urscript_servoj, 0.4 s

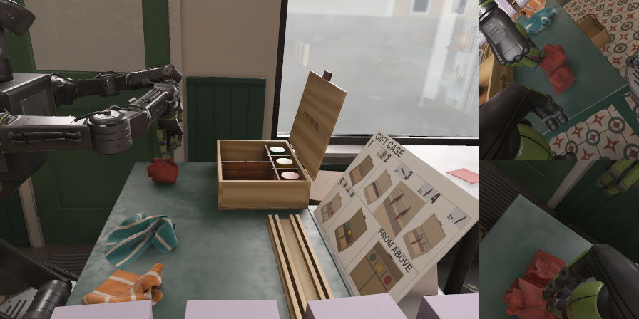R joints 90 3 -84 77 92 -79 -11, 444 97 883, -3 -34 -94, 7 94 -34, 0, tips 14 39 125, 27 48 125, 6 51 127, -10 43 56, -22 42 51. L joints 72 69 -60 92 117 -87 -63, 434 324 905, 0 1 -100, -6 100 1, 34, tips 15 -23 124, 24 -72 126, 6 -72 125, -10 -40 66, -21 -39 60. Torso joints 311. Base. Camera 591 -1037 1347, 9 92 -38, 100 -8 4
servoj([1.5729, 0.0454, -1.4599, 1.3453, 1.6106, -1.3848, -0.1967]) # right
rq_move(255) # right
set_thumb([0.014, 0.039, 0.125]) # right
set_index([0.027, 0.048, 0.125]) # right
set_middle([0.006, 0.051, 0.127]) # right
set_ring([-0.010, 0.043, 0.056]) # right
set_little([-0.022, 0.042, 0.051]) # right
servoj([1.2541, 1.2001, -1.0429, 1.6054, 2.0380, -1.5201, -1.0967]) # left
rq_move(165) # left
set_thumb([0.015, -0.023, 0.124]) # left
set_index([0.024, -0.072, 0.126]) # left
set_middle([0.006, -0.072, 0.125]) # left
set_ring([-0.010, -0.040, 0.066]) # left
set_little([-0.021, -0.039, 0.060]) # left
set_torso([0.311])
set_base([0.000, 0.000, 0.0000])

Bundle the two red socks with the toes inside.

servoj([1.5806, -0.1108, -1.4980, 1.1684, 1.6082, -1.4505, -0.2975]) # right
set_thumb([0.018, 0.071, 0.110]) # right
set_index([0.020, 0.036, 0.119]) # right
set_middle([0.005, 0.034, 0.117]) # right
set_little([-0.021, 0.041, 0.052]) # right
servoj([1.2543, 1.2000, -1.0428, 1.6061, 2.0381, -1.5198, -1.0957]) # left
rq_move(164) # left
set_thumb([0.015, -0.022, 0.124]) # left
set_middle([0.007, -0.072, 0.125]) # left
set_ring([-0.010, -0.040, 0.067]) # left
set_little([-0.021, -0.039, 0.059]) # left
set_base([0.000, 0.000, 0.0001])
